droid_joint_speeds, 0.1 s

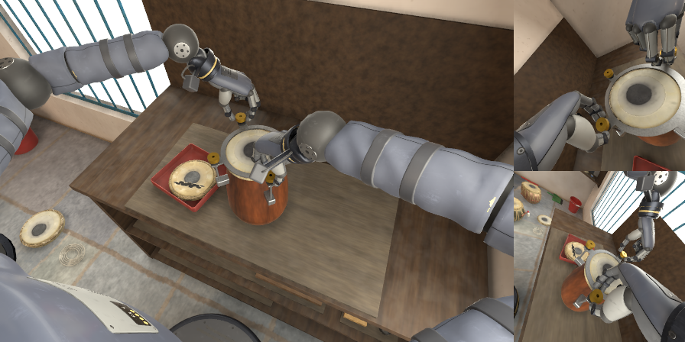R joints 112 43 -114 117 92 -39 13, 469 -65 298, 0 0 -100, 49 87 0, 27, tips 15 26 125, 24 68 126, 6 67 125, -10 41 61, -22 40 56. L joints 89 35 -87 84 96 -56 -12, 611 82 298, 0 0 -100, -52 86 0, 26, tips 15 -26 124, 24 -67 126, 7 -67 126, -10 -41 63, -21 -40 57. Torso joints 745. Base. Camera 143 -209 789, 53 29 -80, 43 -90 -4

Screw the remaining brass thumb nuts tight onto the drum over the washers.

[-1.02, -0.02, 1.22, -0.65, 1.05, -1.07, -2.42, 0.73, 0.000, 0.000, 0.000, 0.000, 0.000, 0.000, 0.000, 0.000, 0.000, 0.000, 0.000, 0.000, 0.000, 0.000, 0.000, 0.31, 0.00, -0.40, 0.52, -1.24, -0.02, 2.44, 0.73, 0.000, 0.000, 0.000, 0.000, 0.000, 0.000, 0.000, 0.000, 0.000, 0.002, -0.005, 0.012, -0.003, 0.000, 0.011, -0.005, 0.000, 0.000, 0.00]
